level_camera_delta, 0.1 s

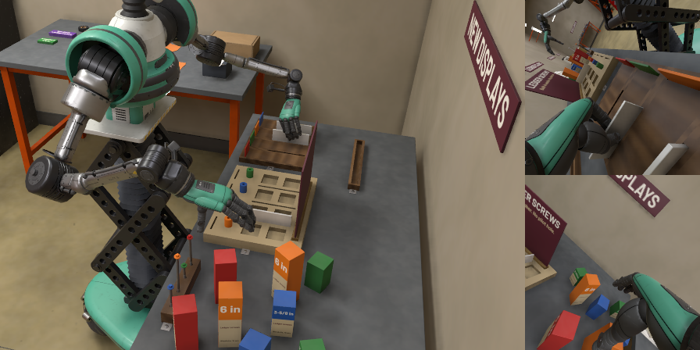R -46 752 910, 24 97 -1, 97 -24 -2, 96, tips 15 -12 123, 21 106 124, 4 106 125, -13 107 122, -28 104 102. L 155 976 1718, 26 95 -17, 42 5 91, 0, tips 15 -40 124, 17 -54 126, 4 -53 124, -13 -50 122, -28 -50 110. Base. Camera 1804, 3 56 83, 100 -5 0

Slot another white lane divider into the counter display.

R500500500t500500500i500500500r500500500l500500500 L496472485498500500500t505465480i502524488m500508496r502507497l500500500 B500500500
